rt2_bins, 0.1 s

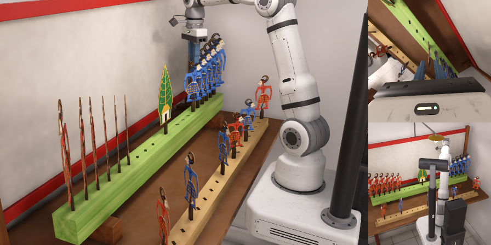R 534 -225 1145, 0 1 -100, 85 -52 -1, 22. Base. Camera -90 1073 1468, 42 -82 -38, -89 -46 0

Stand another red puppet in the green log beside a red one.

0 126 129 137 128 128 127 205 128 128 128
